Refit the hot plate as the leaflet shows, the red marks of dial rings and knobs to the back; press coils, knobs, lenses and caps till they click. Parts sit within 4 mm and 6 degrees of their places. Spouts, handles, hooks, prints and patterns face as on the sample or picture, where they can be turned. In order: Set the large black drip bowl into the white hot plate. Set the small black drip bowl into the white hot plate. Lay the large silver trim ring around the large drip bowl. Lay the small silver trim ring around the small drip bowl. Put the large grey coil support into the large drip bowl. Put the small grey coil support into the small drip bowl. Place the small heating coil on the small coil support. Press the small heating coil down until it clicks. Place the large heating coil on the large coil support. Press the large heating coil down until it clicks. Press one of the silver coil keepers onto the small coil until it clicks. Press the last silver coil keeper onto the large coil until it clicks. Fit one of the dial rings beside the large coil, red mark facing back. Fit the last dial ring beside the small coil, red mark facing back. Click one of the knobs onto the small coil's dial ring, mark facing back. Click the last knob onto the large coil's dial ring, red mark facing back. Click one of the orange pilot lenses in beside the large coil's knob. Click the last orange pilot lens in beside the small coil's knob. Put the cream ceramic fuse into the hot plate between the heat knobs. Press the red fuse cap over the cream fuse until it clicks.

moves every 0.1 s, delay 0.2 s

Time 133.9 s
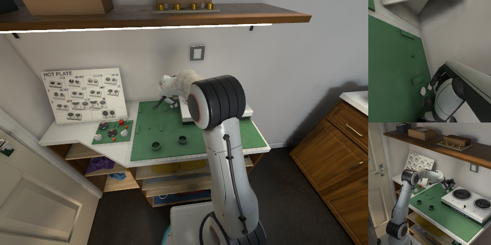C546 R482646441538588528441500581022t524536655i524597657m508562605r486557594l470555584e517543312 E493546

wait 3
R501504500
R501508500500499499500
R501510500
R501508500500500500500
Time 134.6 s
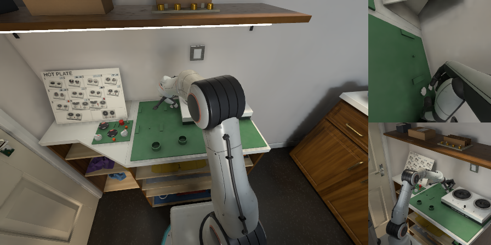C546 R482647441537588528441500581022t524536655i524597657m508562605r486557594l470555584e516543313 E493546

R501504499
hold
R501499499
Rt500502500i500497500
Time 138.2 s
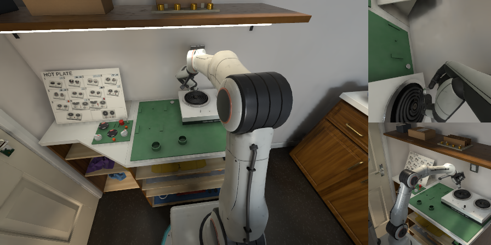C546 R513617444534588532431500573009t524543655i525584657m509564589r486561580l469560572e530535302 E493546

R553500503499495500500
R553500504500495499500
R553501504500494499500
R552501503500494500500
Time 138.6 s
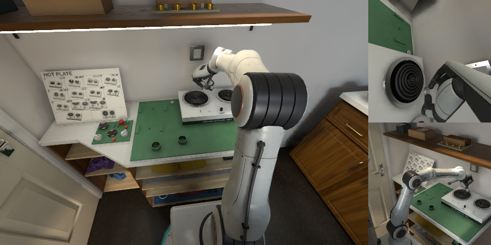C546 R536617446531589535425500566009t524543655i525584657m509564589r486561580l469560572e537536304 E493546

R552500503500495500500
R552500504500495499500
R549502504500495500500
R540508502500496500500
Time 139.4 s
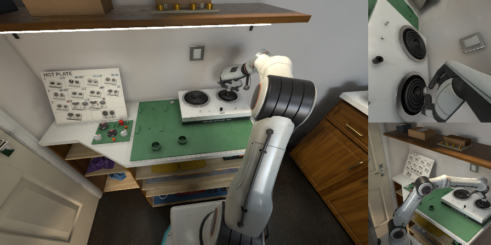C546 R573622449525589539417500555009t524543655i525584657m509564589r486561580l469560572e552544314 E493546

R499501498
hold
hold
hold
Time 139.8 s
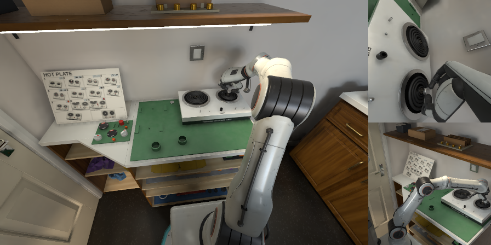C546 R574625449526588539416500555009t524543655i525584657m509564589r486561580l469560572e553545315 E493546

hold
hold
R499500499
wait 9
R500500500497500502500
R500501500494500503500
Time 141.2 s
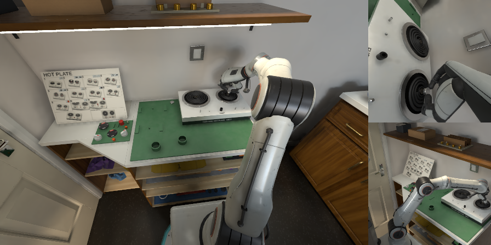C546 R574625449526588539416500555009t524543655i525584657m509564589r486561580l469560572e553544315 E493546

R500503500491500504500
R500503500489500505500
R500504500490500505500
R500504500493500503500
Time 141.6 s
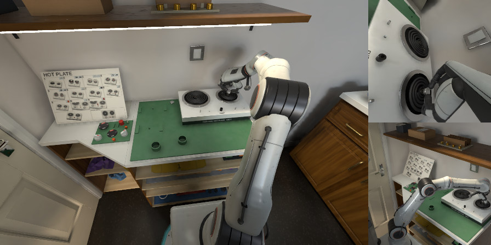C546 R574626449523591534416501555009t524543655i525584657m509564589r486561580l469560572e554548319 E493546

R500504499
R500504499
R499503499
hold
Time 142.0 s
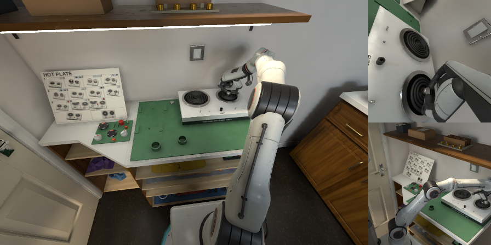C546 R573628449518596521416503555009t524543655i525584657m509564589r486561580l469560572e557554325 E493546

Rt502511495i502490495
Rt502513495i502489495
R500501499i502488495
R500497499
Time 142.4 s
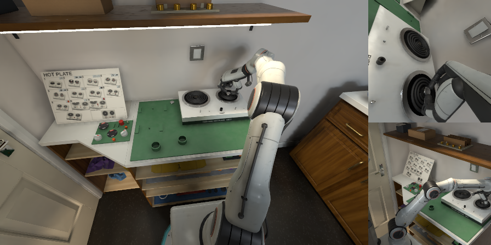C546 R573629449518596522416503555009t524543655i525584657m509564589r486561580l469560572e557554325 E493546

R500493499t502513494
Rt502511495i502490495
Rt502509496i502491495m500500499
Rt501509496
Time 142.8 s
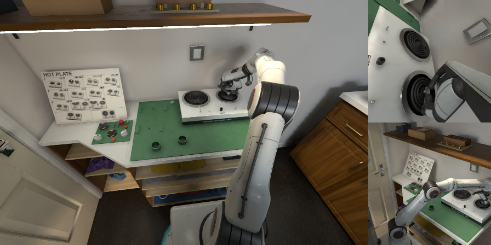C546 R573628449518596522416503555009t524544655i525584658m509564589r486561580l469560572e557554325 E493546

hold
hold
hold
hold
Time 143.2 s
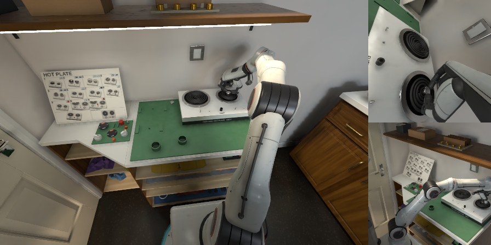C546 R573627449518596522416503555009t525544655i525585658m509564588r486561580l469560572e557553325 E493546

hold
R500497498503500502500
R501497497505500504500
R502497497506501505500i502490495
R501499498506501504500
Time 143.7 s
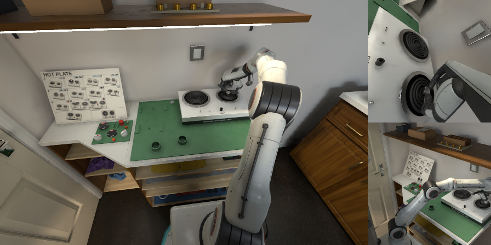C546 R573627449516596524416500555009t525544655i525585658m509564588r486561580l469560572e557553324 E493546

R501503498
R500505499
hold
hold
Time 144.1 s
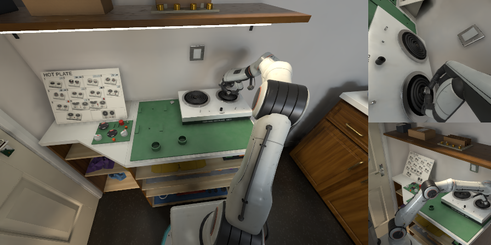C546 R574628449512595530417493555009t525544655i525584658m509564588r486561580l469560572e558550321 E493546

hold
hold
Rt501511496i502488494m500500501
R500502499t502516493i503484491
R500505499i503483491
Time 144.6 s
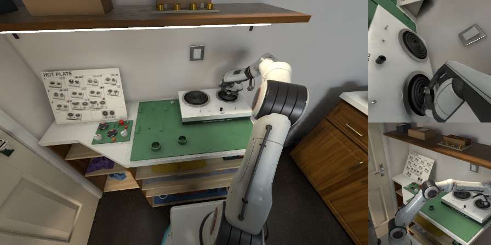C546 R574628449512595530417493555009t525544655i525584658m509564588r486561580l469560572e558551321 E493546

R500507498t502518492i503482490
R500509498t502520492i504480489
R500512499t503521491i505478488
R500514499t503522490i505477487
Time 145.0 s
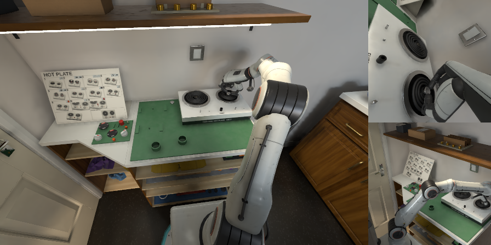C546 R574629449512594530417493555009t524544654i525585658m509564589r486561580l469560572e558551321 E493546

R500514499
hold
R500514499499500500500
hold
R500500500500500500500
R500503499t503521491i505479488
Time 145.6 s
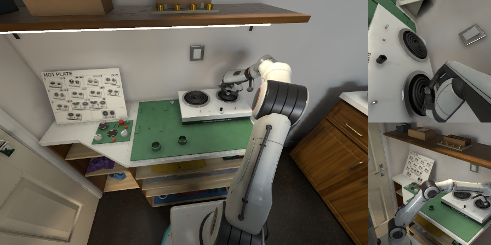C546 R574629450511594531417492555009t524544654i525585658m509564589r486561580l469560572e558551322 E493546

R500505499t502520491i504479488
R499503497499500499500t501518492i500481489m500500499
R500500497t504521491i496481490
R500497499i504482491
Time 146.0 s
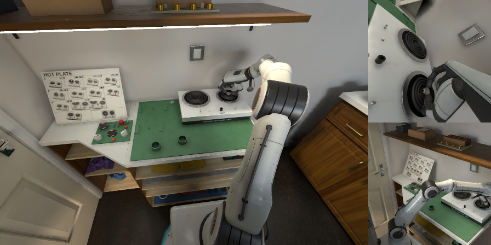C546 R574629449511595531417492555009t522543655i528584657m509564589r486561580l469560572e558551321 E493546

Rt505520491
Rt504519491
hold
hold
hold
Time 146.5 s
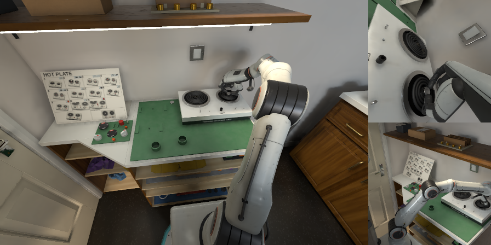C546 R574629449512595530417493555009t524544656i527584658m509564588r486561580l469560572e558551321 E493546

R500497499
R500496499
R499495499
hold
R499495498
hold
R500495498500500500500
hold
R499499499t504518491i501484491
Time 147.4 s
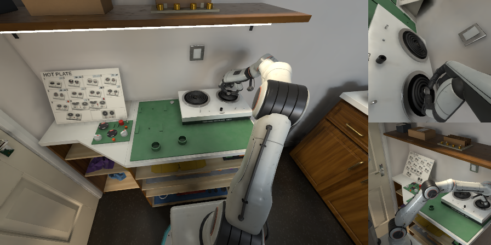C546 R574629449512595530417493555009t524544656i528583658m509564588r486561580l469560572e558550321 E493546

R499500499t503516492i500486492
R499501498t503514493i500488493
R500501498t503513494i502489494
Rt502512495i502490495
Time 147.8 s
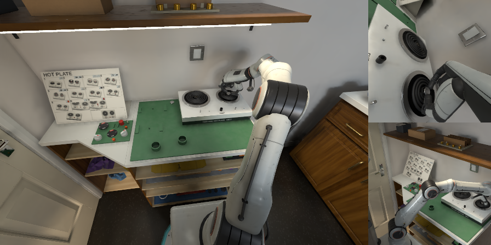C546 R574629449512595530417492555009t525544656i526584658m509564588r486561580l469560572e558551321 E493546

Rt502511495
Rt501510495i501491495
hold
Rt501510496
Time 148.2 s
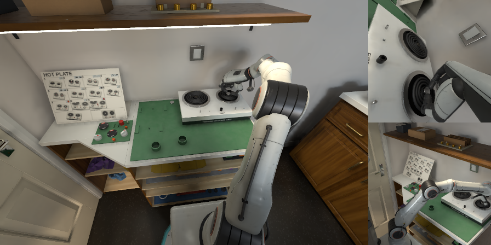C546 R574629449512595530417493555008t526544655i525584658m509564588r486561580l469560572e558551321 E493546

R499500499500499500500
R499500499500495500500t500509496
R499501499500491500500
R500501499500489500500
R500500499500489500500
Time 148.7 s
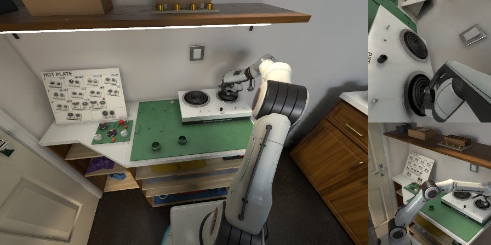C546 R574629449511595530415493553009t526544655i525584658m509564588r486561580l469560572e558551322 E493546

R500501499500493500500
hold
hold
hold
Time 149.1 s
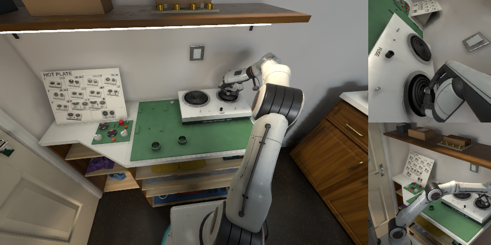C546 R573629449507594532409493540009t526544655i525584658m509564588r486561580l469560572e561556325 E493546

hold
R500500499t500505498i501496498
Rt501500500i500499500
Rt500499500i500501500
Rt500498500i500502500
Rt500497500i500503500
Rt500496500i499503500
Rt499492500i499511499m500498506r500497504l501497503
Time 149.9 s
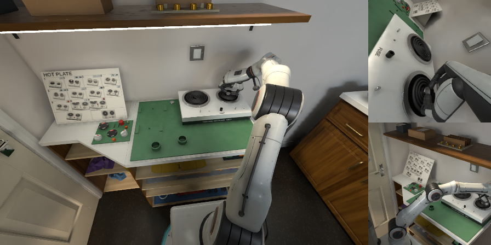C546 R573629449506595532409493540009t526543655i525585658m509564588r486561580l469560572e561556326 E493546

Rt498493500i498511498m500497510r500496505l500498504
Rt498497500i499507499m500499512r500497509l501497508
Rt499501500m500500509r500500506l500499505
Rm500501506r500500504
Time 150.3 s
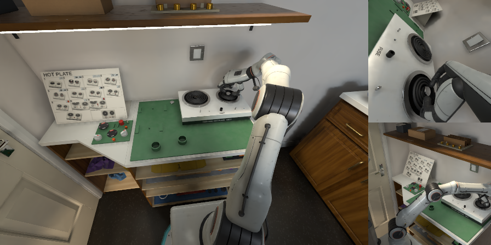C546 R573630449506595532409493540021t525535655i524595657m509562594r486558583l469557575e561556326 E493546

Rm500500504r500500503l501500502
R500494499r500500503l501500502
R500487499r500500503l501500502
R498477499r500500503l500500503
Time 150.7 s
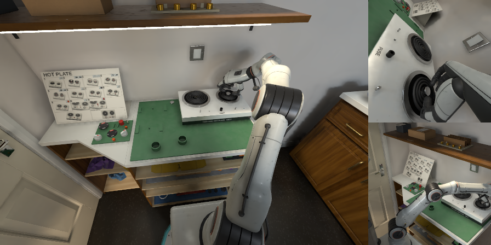C546 R573629449506595532409493540022t524536655i524597657m509562604r486557590l469556581e561556326 E493546

R496468499
R490462499500502500500
R480462499500504500500
R467472499500506499500t500501499i500498499
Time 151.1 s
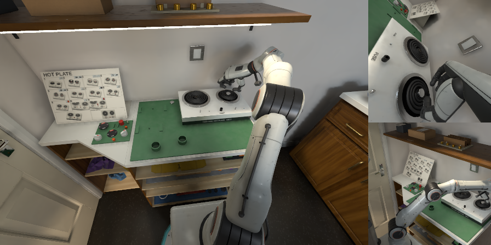C546 R573621449506595532409493540021t524536655i524597657m509562605r486557594l469556584e560555325 E493546

R454486500500508498500t500504499i501496499m500500498r500500498l501500498
R447500500501509497500t500501500i500499500m499500500r500499500l501500500
R446509499501510498500
R445514499501510498500r500500501
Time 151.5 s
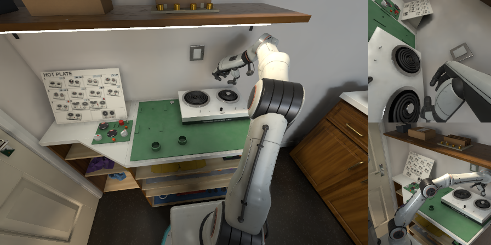C546 R560609449510595531413494548019t524538654i524595656m509562605r486557593l469556584e552548320 E493546

R447516499501509498500
R447516499501509498500
R447516500502510498500
R447515500502510498500
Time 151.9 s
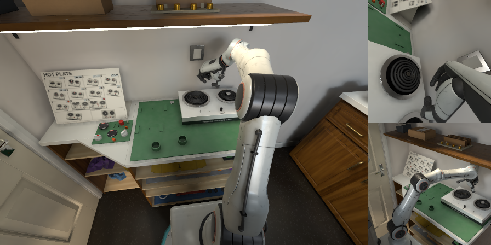C546 R537615450518594529420497561019t524538655i524596657m508561605r486557594l470556584e541541313 E493546

R446516499501509498500
R446516500501509498500
R446516500501509498500
R447515500502509498500
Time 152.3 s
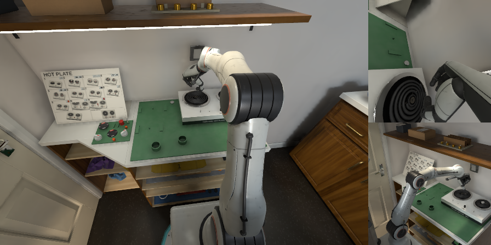C546 R515622450525593526431499572019t524538655i524596657m508561605r486557594l470556584e532540312 E493546

R448515500502509499500
R453518500501508499500
R464520500501507499500
R478520499501504499500
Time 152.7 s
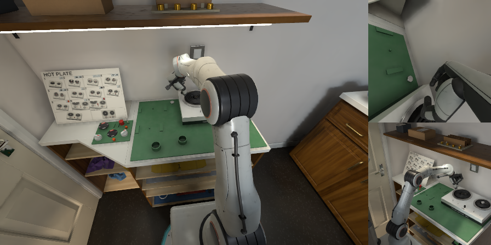C546 R492629450531592522442500581019t524538655i524596657m508561605r486557594l470556584e522543315 E493546

R491517499
R498511499
hold
R501500499
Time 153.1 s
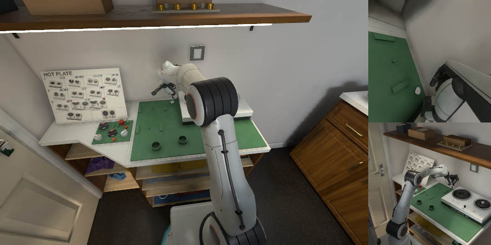C546 R482636450535592521447501585019t524538655i524596657m508561605r486557594l470556584e516547318 E493546

hold
R502499499500501500500
hold
hold
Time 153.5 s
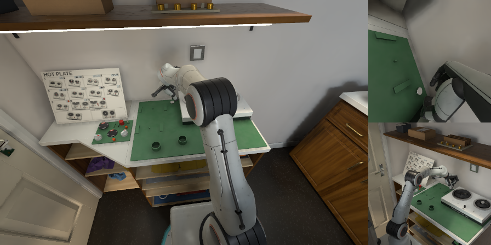C546 R481639451534592521447500585019t524538655i524596657m508561605r486557594l470556584e516547319 E493546

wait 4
R502499499
hold
hold
hold
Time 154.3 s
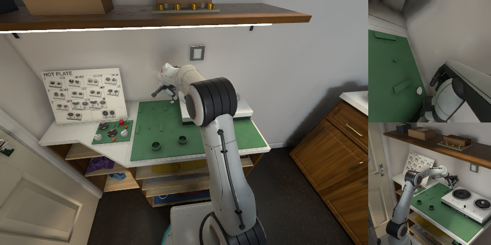C546 R482639450535592521448500585019t524538655i524596657m508561605r486557594l470556584e516547318 E493546

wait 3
R501504501
R501509503
R501515504
R500518505
R500517504
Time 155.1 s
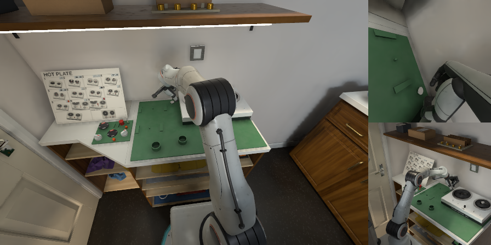C546 R482641452535592521448500585019t524538655i524596657m508561605r486557594l470556584e516548320 E493546

R501513502
R501510501
R501509501
R501506500500500500500
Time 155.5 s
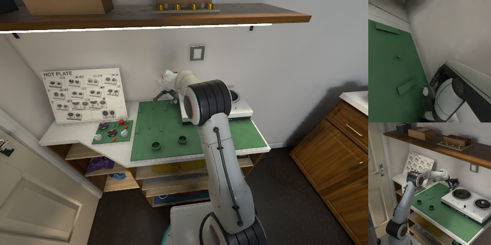C546 R481648453534591521448500585019t524538655i524595657m508561605r486557594l470556584e515551323 E493546

hold
hold
Rt500503500i500497500
Rt500506500i500495500
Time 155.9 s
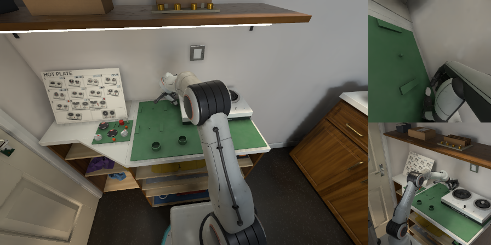C546 R481651453534591522447499585019t524538655i524595657m508561605r486557594l470556584e514552323 E493546

hold
Ri501495500
R501498499i501495500
Rt500501500i500494500
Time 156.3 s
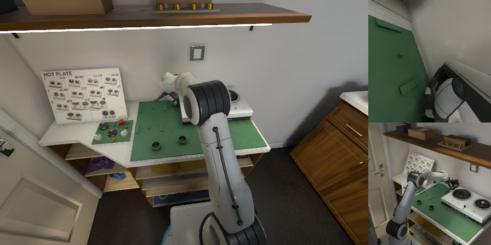C546 R481651453534591521447500585012t524543655i524591657m508561605r486557594l470556584e514552323 E493546

Rt500502500i500494500
Rt500503500i500494500
Rt500499500i500498499
Rt501504498i501495497m500501499r500500498l500500499
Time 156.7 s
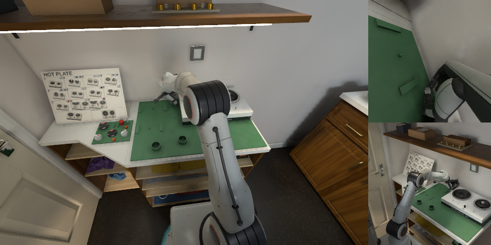C546 R481651453534591521448500585008t524544655i525586657m508561605r486557594l470556584e514552323 E493546

Rt502508496i502491495m501500496r500500496l500500496
Rt502511495i502489494m501500495r500500496l501500496
Rt501511495m500500495r500500496l501501496
Rt501513495i502488494m500500495r500500496l501501496
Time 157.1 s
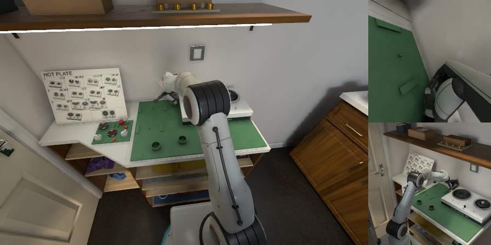C546 R481651453534591521448500585008t524544655i525585657m509562602r486557591l470556582e514552323 E493546

Rm500500496r500500496
Rm500500496r500501496l500501497
Rm500500496r500501496l500501497
R501498499m500500496r500501496l500501497
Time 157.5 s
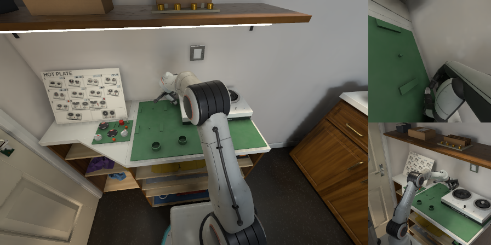C546 R481651453534591521448500585008t524544655i525585657m509562596r486557586l470557577e514552323 E493546

R501492499m500501496r499501496l500501497
R501484499
R501472499m500502498r499502498l500501498
R503465499500499500500
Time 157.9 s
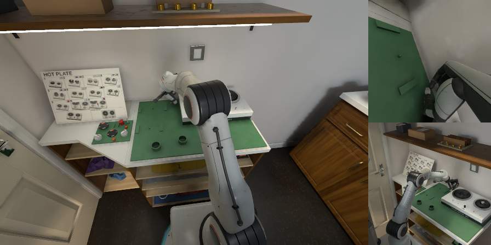C546 R481649453534591521448500585008t524544655i525585657m509562591r486558581l469559573e514552323 E493546

R507459498500496500500
R514460496499493500500r500502499
R521467493499490501500
R527476491500486501500
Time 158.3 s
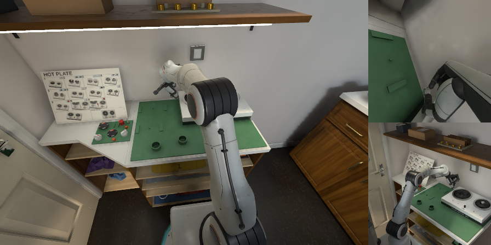C546 R483634453534591523444500583009t524544655i525585657m509564589r486560580l469559572e517548319 E493546

R531483491500484500500
R532486492499484500500
R532487491499484501500
R532488490499483501500
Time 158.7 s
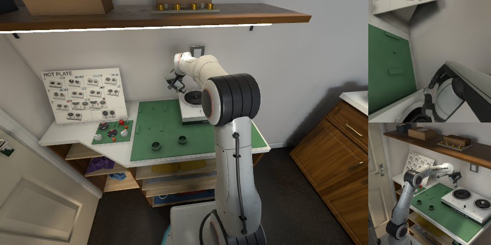C546 R494624450528591530428500569009t524544655i525585657m509564589r486561579l469559572e524542313 E493546

R533486491499482501500
R533487491499482501500
R534489491499482500500
R534492490499483500500
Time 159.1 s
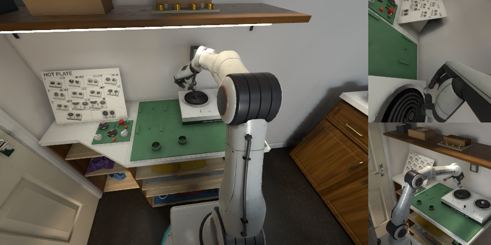C546 R507618447519591536412499548009t524544655i525585657m509564589r486561579l469559572e531539310 E493546

R528504492499486501500
R520518495499490501500
R511524497498494500500
R505520498
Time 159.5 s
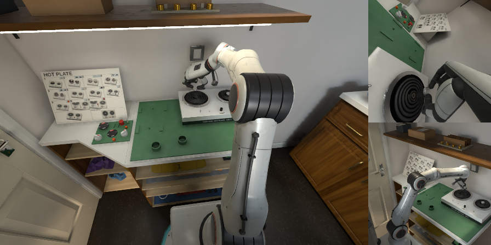C546 R517616444510591540404499528009t524544655i525585657m509564589r486561579l469559572e538540311 E493546

R501510498
hold
hold
R501500499
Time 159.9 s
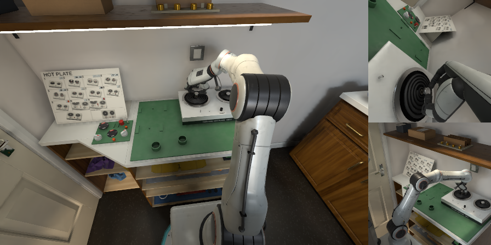C546 R520625443508592539403499523009t524544655i525585657m509564589r486561579l469559572e539542314 E493546

hold
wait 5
R500502499
R500506499501500499500
R500508499
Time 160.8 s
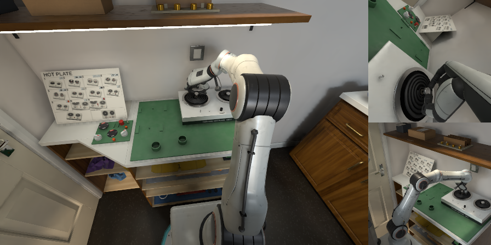C546 R520625443508592539403499523009t524544655i525585657m509564589r486561579l469559572e539542314 E493546

R500507498
hold
hold
hold
